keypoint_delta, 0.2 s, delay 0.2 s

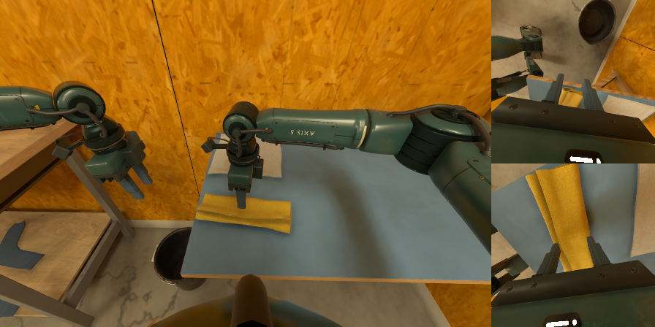R -5 382 324, 1 100 0, 15 0 99, 52. L -244 335 307, 15 99 0, 3 -1 100, 36. Base. Camera 1250, 0 65 76, 100 0 0

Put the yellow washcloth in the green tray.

R500522500 L500500500 B500500500
